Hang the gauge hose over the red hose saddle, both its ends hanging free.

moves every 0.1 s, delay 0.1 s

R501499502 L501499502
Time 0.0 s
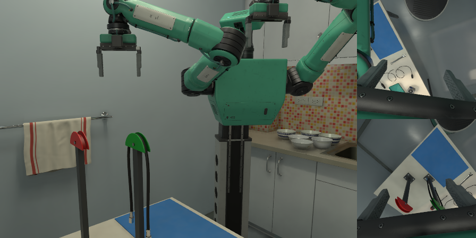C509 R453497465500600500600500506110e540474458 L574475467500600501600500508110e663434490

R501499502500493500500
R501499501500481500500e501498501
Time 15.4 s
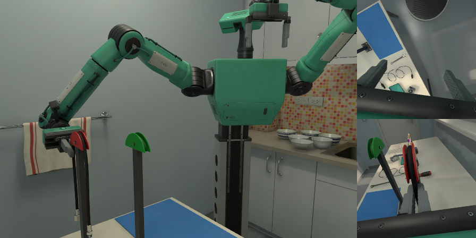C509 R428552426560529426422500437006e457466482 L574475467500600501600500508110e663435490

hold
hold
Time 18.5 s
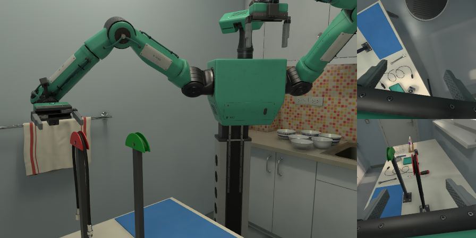C509 R411534448560530426422499437110e448456498 L574475467500600501600500508110e663435490

hold
hold
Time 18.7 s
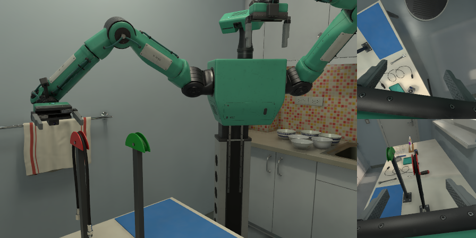C509 R411534448560530426422499437110e448456498 L574475467500600501600500508110e663435490

done
